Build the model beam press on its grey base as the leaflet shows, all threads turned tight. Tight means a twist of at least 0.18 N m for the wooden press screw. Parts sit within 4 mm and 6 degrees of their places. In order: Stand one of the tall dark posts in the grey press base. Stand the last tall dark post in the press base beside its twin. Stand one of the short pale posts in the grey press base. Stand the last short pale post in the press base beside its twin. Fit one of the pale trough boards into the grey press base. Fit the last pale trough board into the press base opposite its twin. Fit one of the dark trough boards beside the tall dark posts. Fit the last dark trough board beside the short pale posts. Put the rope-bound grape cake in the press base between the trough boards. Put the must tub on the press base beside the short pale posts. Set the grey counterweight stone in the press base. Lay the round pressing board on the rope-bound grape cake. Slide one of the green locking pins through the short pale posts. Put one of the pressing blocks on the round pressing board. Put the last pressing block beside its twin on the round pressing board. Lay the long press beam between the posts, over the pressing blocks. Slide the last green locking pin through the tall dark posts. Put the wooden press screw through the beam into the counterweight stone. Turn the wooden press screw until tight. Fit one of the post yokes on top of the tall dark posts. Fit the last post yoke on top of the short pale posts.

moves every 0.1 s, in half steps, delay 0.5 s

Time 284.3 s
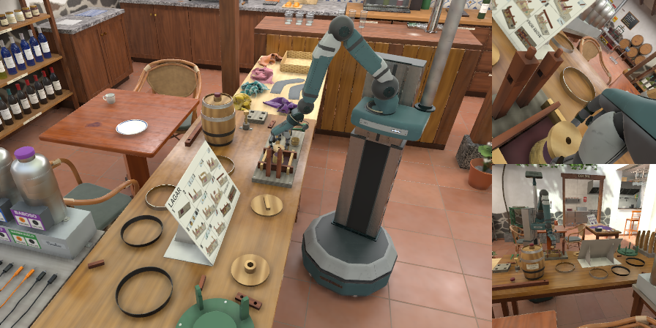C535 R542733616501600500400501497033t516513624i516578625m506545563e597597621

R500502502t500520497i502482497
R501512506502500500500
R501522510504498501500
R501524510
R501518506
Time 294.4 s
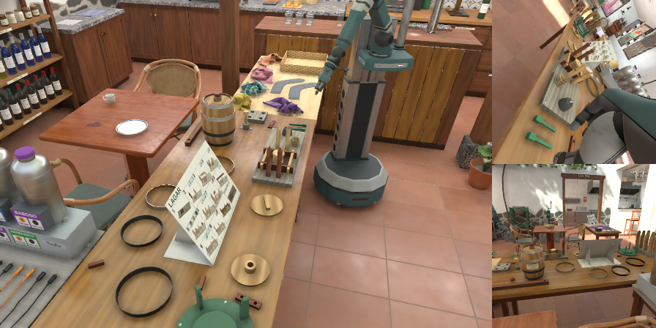C535 R606712731476596511445496417023t515520624i515573625m506543574e673591784

R470558466506484510500
R463574455510482512500
R462574453509480514500
R464574453508480515500
R464574453508480515500
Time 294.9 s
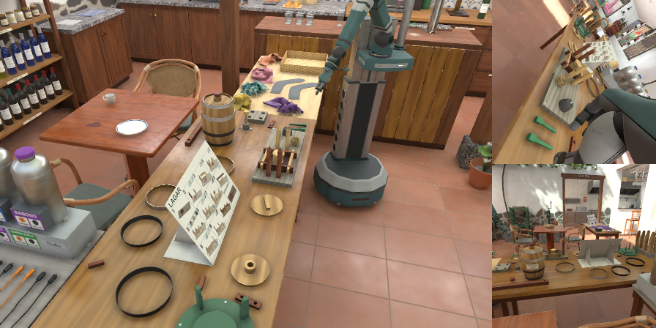C535 R606712730475596511446496416023t515520624i515573625m506543574e671592782

R463574451508480515500
R466570453508482515500
R474558459507484513500
R481544467503488511500
R490524481501492507500
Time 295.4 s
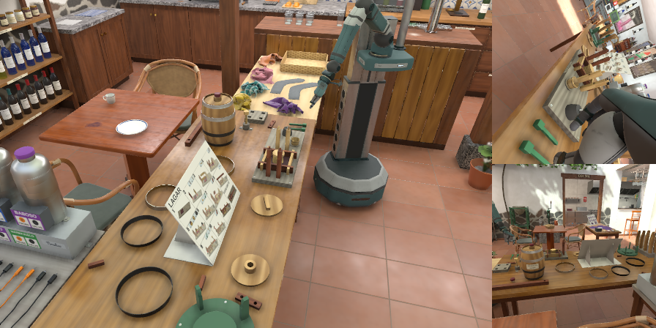C535 R595732719462591513462498407023t515520624i515573625m506543574e659611769

hold
R503498499500500500500
hold
hold
R498526499499502497500
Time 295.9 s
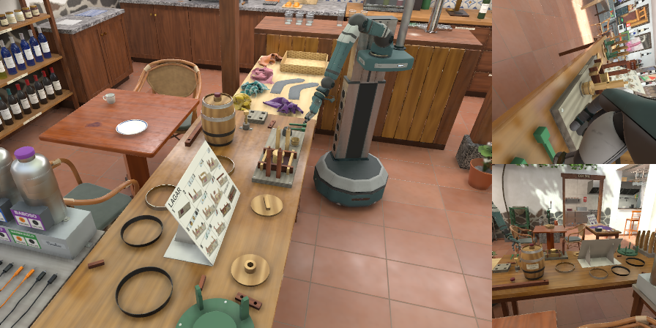C535 R587748708450586513476500403023t515520624i515573625m506543574e654627763

R497548501
R497550501499502497500
R500540500
R500530500
R503522499
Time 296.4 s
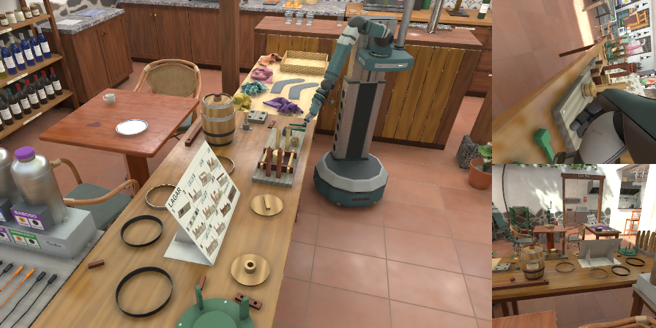C535 R587748708449585512476500403023t515520624i515573625m506543574e653629762

R501512498
hold
hold
Rt500505500i500495500
hold
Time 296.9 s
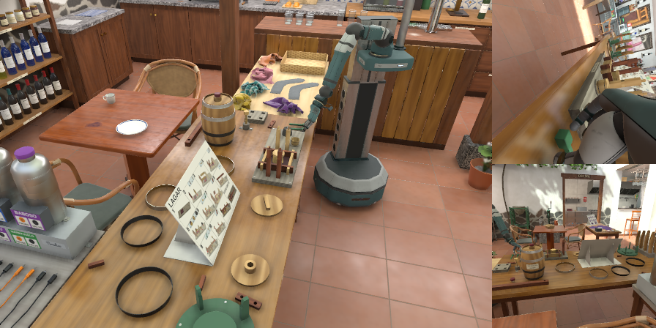C535 R587760708451586513475500403023t515520624i515573625m506543574e651638761

Ri500495500
Rt500504500i500494500
Ri500494500
Rt500503500i500494500
Rt500504500i501493500
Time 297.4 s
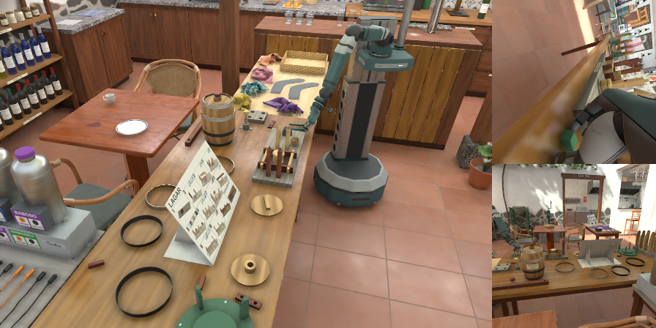C535 R587761708451586513475500403019t515523624i515571625m506543574e651638760

Ri501493499
Rt500504500i501492499
Rt500504500i501493500
Rt500502499i500497499
R499502502t501506498i501494497m500500498
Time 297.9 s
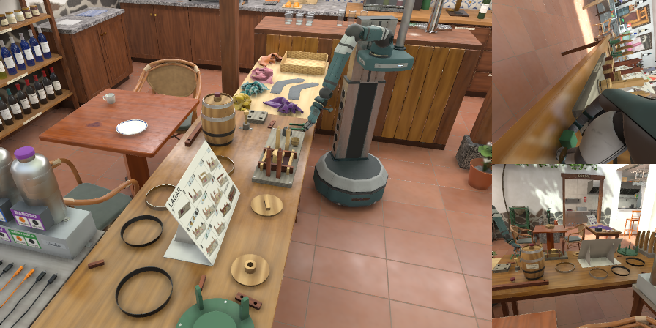C535 R587760708451586513475500403011t515528624i515564626m506543574e651638760

Rt501510497i502490496m500500497
Rm500500497
R500498500i502490497m500500497
R500488500m500500497
R502474496t501508498i501492497m500500497
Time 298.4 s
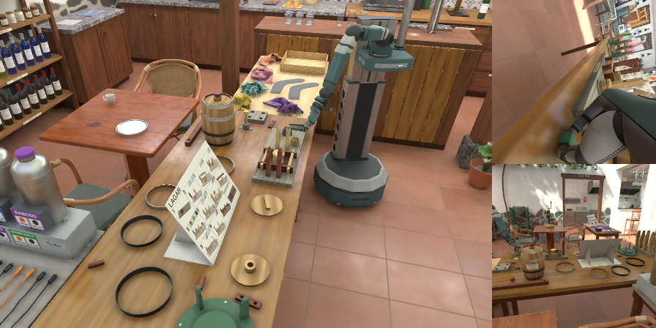C535 R587760708451586513475500403006t515530624i516560626m506543574e651638760

R516462483500496500500t500505499i500495499m500500497
R533458468499492502500t500504499i500496499m500500497
R551460450497490501500
R564460439498488499500t501504499
R571460438498486499500
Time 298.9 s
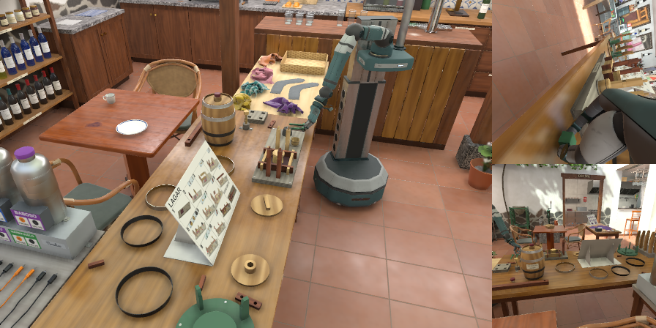C535 R587758708451586513475500403006t515531624i516559625m506544569e652636761

R575460440498486499500
R574462442498486499500
R574464446498486499500
R566468453498488499500
R552476466498492499500
